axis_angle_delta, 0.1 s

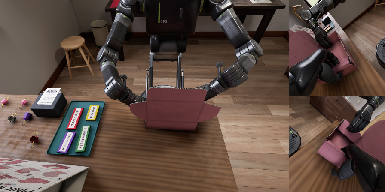R 531 -125 801, 0 4 -100, -4 100 4, 32, tips 15 26 124, 21 73 126, 4 73 125, -13 69 121, -27 71 110. L 508 103 849, 0 -4 -100, -4 100 -4, 30, tips 15 -25 124, 21 -69 126, 4 -70 126, -13 -69 122, -27 -71 109. Base. Camera 1008 -70 1454, -67 -8 -74, -7 100 -4

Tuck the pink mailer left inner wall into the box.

right position: 0.0 0.1 1.2; rotation: -0.86 -0.49 -0.13 0.1; gripper: 2.9; thumb: 0.0 0.0 0.0; index: 0.0 -0.4 0.0; middle: 0.0 -0.4 0.0; ring: 0.0 0.0 0.0; little: 0.0 -0.1 0.0
left position: 0.2 0.0 3.3; rotation: -1.00 -0.03 0.00 1.4; gripper: 2.8; thumb: 0.0 -0.1 0.0; index: 0.0 0.0 0.0; middle: 0.0 0.0 0.0; ring: 0.0 0.0 0.0; little: 0.0 0.0 0.0
base: 0.0 0.0 0.0
